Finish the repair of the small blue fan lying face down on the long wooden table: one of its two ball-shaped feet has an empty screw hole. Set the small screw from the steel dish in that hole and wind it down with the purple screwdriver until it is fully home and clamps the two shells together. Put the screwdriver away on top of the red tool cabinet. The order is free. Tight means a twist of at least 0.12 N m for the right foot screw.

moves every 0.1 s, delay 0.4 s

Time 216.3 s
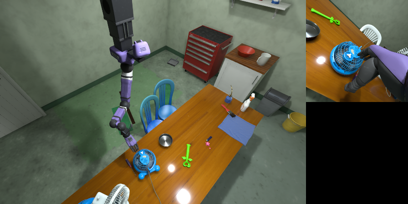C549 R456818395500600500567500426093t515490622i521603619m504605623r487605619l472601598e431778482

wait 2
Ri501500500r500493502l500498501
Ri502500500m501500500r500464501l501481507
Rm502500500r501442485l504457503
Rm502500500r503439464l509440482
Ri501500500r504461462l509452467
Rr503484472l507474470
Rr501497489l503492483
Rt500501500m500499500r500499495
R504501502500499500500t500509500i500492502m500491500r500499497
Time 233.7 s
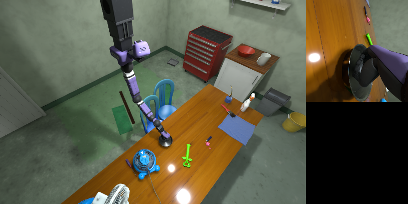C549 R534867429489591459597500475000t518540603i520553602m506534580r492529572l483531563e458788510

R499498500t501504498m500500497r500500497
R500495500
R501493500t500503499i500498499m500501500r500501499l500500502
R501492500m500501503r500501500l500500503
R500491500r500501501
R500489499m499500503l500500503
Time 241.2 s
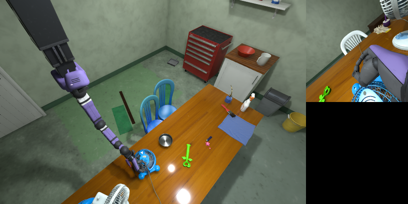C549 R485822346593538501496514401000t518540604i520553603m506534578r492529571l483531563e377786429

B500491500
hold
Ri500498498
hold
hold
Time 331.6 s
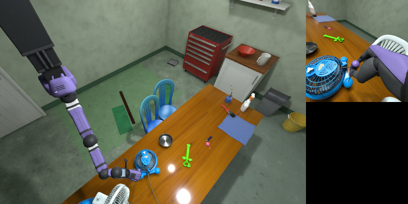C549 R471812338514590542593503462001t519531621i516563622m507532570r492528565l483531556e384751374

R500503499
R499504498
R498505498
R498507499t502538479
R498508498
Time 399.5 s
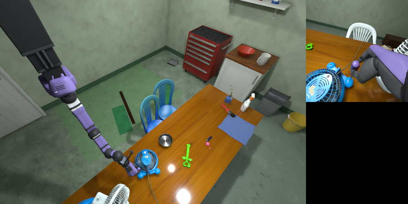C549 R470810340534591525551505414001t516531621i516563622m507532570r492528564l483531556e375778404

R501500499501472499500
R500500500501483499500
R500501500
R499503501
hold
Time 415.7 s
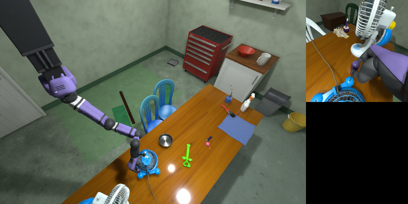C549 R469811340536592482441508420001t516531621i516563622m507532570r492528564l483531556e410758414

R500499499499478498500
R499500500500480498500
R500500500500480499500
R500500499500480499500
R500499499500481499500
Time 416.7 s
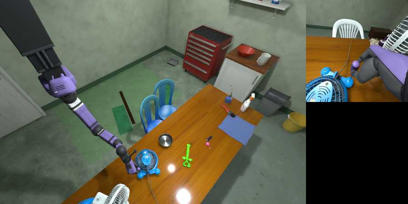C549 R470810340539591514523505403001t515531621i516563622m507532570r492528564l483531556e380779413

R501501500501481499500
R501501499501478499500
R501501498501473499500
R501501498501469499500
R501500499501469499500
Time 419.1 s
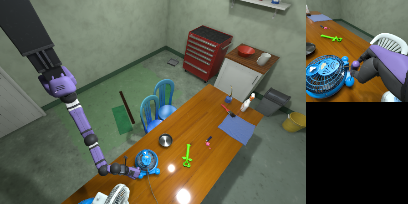C549 R470813341517590540589503455001t515531621i516563622m507532570r492528564l483531556e380761381

R499504499
R498504497501500500500
R497506496502500499500
R497507495502500499500
R497508495502500499500
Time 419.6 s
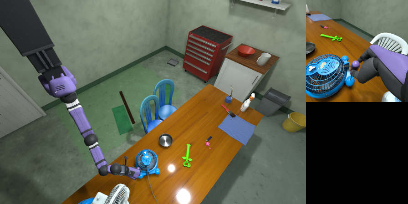C549 R470814341517590540590503456001t516531621i516563622m507532570r492528564l483531556e380761381

R497508495
R497509496502500499500
R497510499
R495512502
R496510504
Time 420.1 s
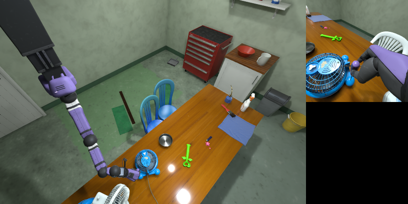C549 R469817339518589543590503456001t516531621i516563622m507532570r492528564l483531556e380759379

hold
R497509505
hold
hold
hold
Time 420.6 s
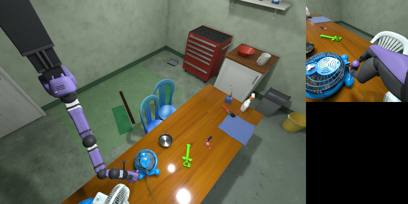C549 R468819337520588544590502456001t516531621i516563622m507532570r492528564l483531556e379757377

R496510505501510502500
R495510504502520503500
R494510506503526503500
R495510505502527503500
R495510507502527503500
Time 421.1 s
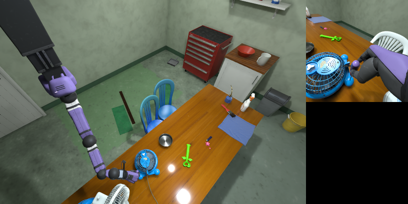C549 R468819337520588543589502454001t516531621i516563622m507532570r492528564l483531556e379757377

R496510507502528503500
R496510506502528503500
R496510507502526503500
R496510506502520503500
R497510507502514503500
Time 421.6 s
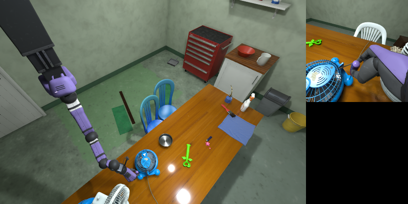C549 R467819336535587533559507420001t516531621i516563622m507532570r492528564l483531556e373774394

R498510505501510503500
R498510506501508502500
R498510506501508502500
R498510505501508502500
R499509505501509502500
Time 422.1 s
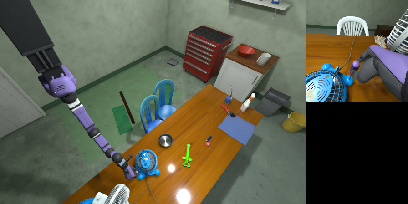C549 R466819336543588522527510404001t516531621i516563622m507532570r492528564l483531556e373781408

R498509505501514503500
R498509506502520503500
R499509507502519503500
R498509506501514503500
R498509505501511503500
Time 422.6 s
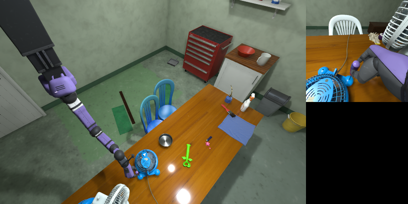C549 R466819336545588515512511401001t516531621i516563622m507532570r492528564l483531556e375781411

R499509504501510503500
R499509504501509503500
R498509505501509503500
R499509505501514503500
R500509505502522503500
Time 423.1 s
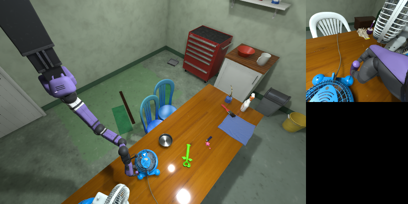C549 R466819337545589504484513402001t515531621i516563622m507532570r492528564l483531556e383778414

R500509506502526504500
R499510506502527504500
R499510506502526504500
R498510505502524504500
R498509505502520504500
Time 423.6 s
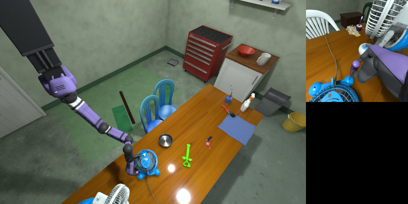C549 R466819337543590494458514410001t515531621i516563622m507532570r492528564l483531556e393772414

R497509505502512503500
hold
hold
hold
R498505501501494501500
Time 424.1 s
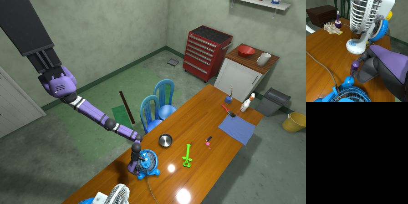C549 R467819337534592480426513434001t516531621i516563622m507532570r492528564l483531556e413753411

R499501499500489500500
R500497500498489500500
R503493505497492501500
R505489509496496501500
R506488510496498501500
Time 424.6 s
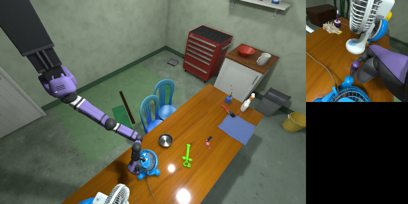C549 R467819337534592482428513431001t516531621i516563622m507532570r492528564l483531556e414752410

R504487507497498501500
R502487503498495501500
R502490500498484500500
R502496499499474499500
R500499499500469499500
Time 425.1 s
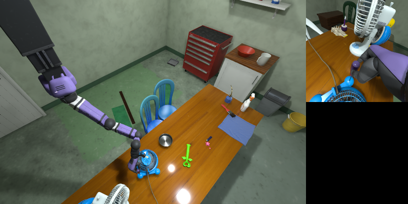C549 R468814341534592481436508424001t516531621i516563622m507532570r492528564l483531556e410757414

R502497498499469499500
R501498499499474499500
R500500500500478498500
R500499500500480498500
R499500500500480499500
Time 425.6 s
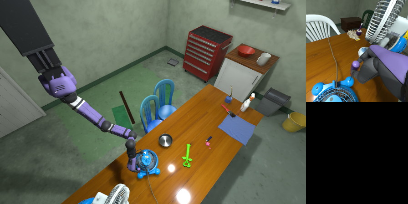C549 R470811341540592493469507405001t515531621i516563622m507532570r492528564l483531556e400768416

R500500500500480499500
R500500499500480498500
R500500500500481498500
R499500500500481499500
R500500500500481499500
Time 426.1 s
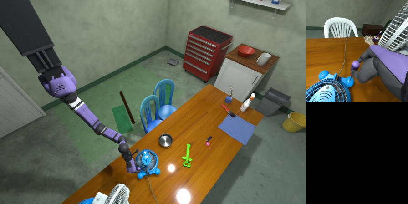C549 R470810341540591509508506401001t515531621i516563622m507532570r492528564l483531556e385778415

R500500499501482499500
R500500500501482499500
R500500499501481499500
R500501499501478499500
R501501499501474499500
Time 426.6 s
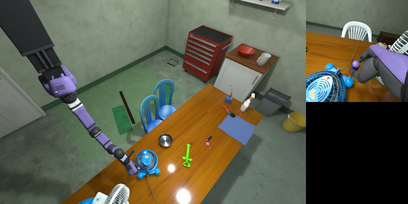C549 R470811341536591521541505409001t515531621i516563622m507532570r492528564l483531556e375780409

R501501499501470499500
R501501499501468499500
R500500499501475498500
R500500500501488499500
R499503501
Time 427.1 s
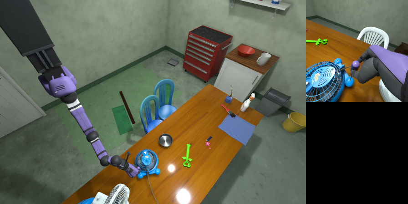C549 R470811341526591533574504433001t515531621i516563622m507532570r492528564l483531556e376773394

R500502500
hold
hold
hold
hold
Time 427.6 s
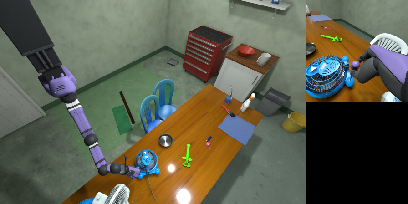C549 R470812341517590540590503456001t515531621i516563622m507532570r492528564l483531556e380761381

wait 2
R500501499
R500502499
R500503499
R501504500
R501504500
R500503500
R499503500
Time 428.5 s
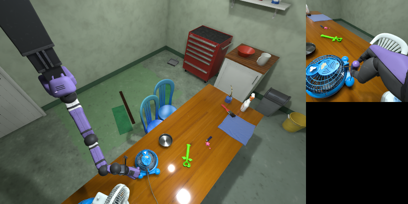C549 R470812341517590540590503456001t515531621i516563622m507532570r492528564l483531556e380761381

R499503499
R499503499
R499504497501500499500
R498505497502500499500
R497507495
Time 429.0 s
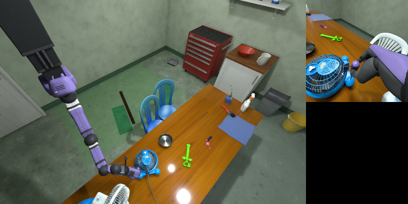C549 R470814341517590540590503456001t515531621i516563622m507532570r492528564l483531556e380761381

R497508495502500499500
R497509495502500499500
R497509495502500500500
R496509499
R495511502
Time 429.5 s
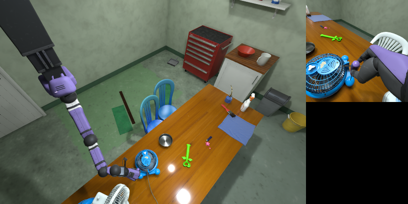C549 R469816339518589542590503456001t515531621i516563622m507532570r492528564l483531556e380760379

hold
R497509504
hold
hold
R496510505502510501500
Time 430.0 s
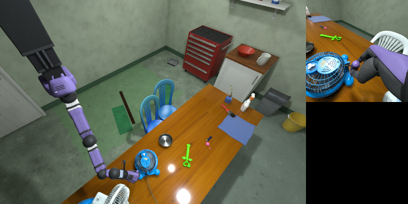C549 R468819337519588543590503456001t516531621i516563622m507532570r492528564l483531556e380757377

R495510504502520502500
R494511506502525503500
R495510506502526503500
R495510507503527503500
R495510507503527503500
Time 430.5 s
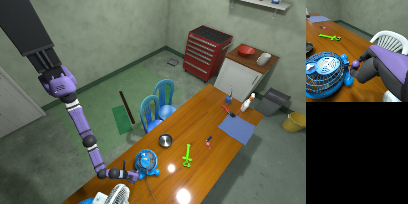C549 R468819336521588543587503451001t516531621i516563622m507532570r492528564l483531556e378760379

R496510506502522503500
R497510507501515502500
R498510506501510502500
R497510506501509502500
R497510505501509502500
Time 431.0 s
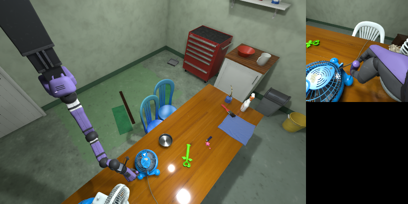C549 R467819336536587533556508418001t516531621i516563622m507532570r492528564l483531556e373776398

R497510506501510502500
R498510506501509503500
R498510506501508502500
R498510505501508502500
R497510506501509502500
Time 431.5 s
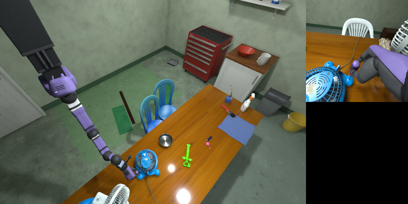C549 R466819336541587525538509408001t516531621i516563622m507532570r492528564l483531556e372780405

R498510506501508502500
R498510506501508502500
R498510505501509503500
R499509506502514503500
R499509506502520503500
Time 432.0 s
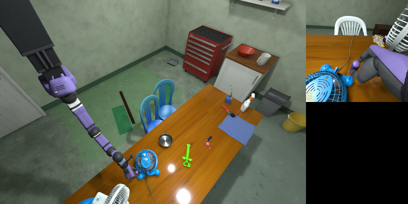C549 R466819336544588520523510403001t516531621i516563622m507532570r492528564l483531556e373781410

R499510506502525503500
R499510506502526504500
R498509506501522504500
R498509506501515504500
R498510505501511503500
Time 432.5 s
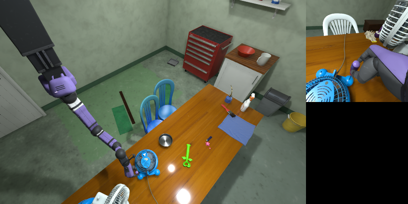C549 R466819336545588511501512401001t515531621i516563622m507532570r492528564l483531556e378780413

R499509505501510503500
R498509505501510503500
R498510504501510503500
R498510504502514503500
R499510505502521503500
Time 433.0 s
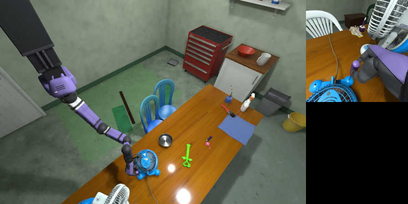C549 R466819337544590497468513406001t516531621i516563622m507532570r492528564l483531556e391774414

R500510506502525503500
R499510507502524504500
R497510506502520504500
R497509506502511503500
R496510505501504502500
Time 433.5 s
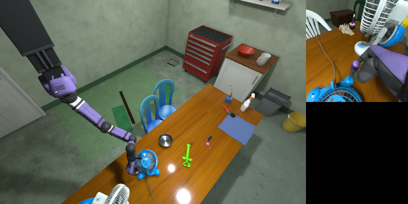C549 R466819337540591488446513417001t516531621i516563622m507532570r492528564l483531556e402765413

hold
hold
R498505500501494501500
R499501498501489500500
R500497500499489500500
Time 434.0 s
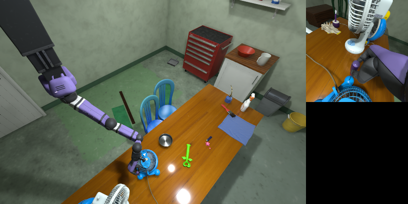C549 R466819337533592479425512435001t516531621i516563622m507532570r492528564l483531556e415751410

R503493506497492500500
R505489510496495501500
R505488510496498502500
R505487506496498501500
R503487503497495500500
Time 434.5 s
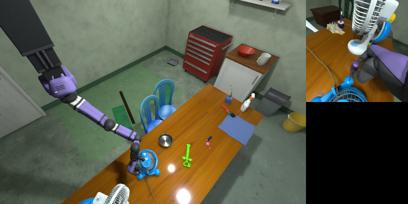C549 R466818337535592483433512427001t516531621i516563622m507532570r492528564l483531556e410756411

R501491500499485500500
R502495499500474500500
R500498499499469499500
R501498499499469498500
R501499499499474498500
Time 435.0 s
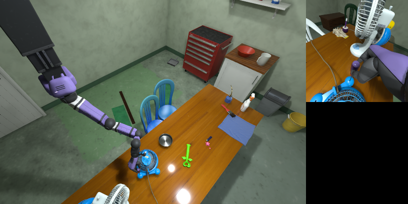C549 R469812341535592480438506422001t515531621i516563622m507532570r492528564l483531556e410758415

R500499499500478499500
R500499500500480499500
R500500499500480499500
R499500500500480499500
R500500500500480498500
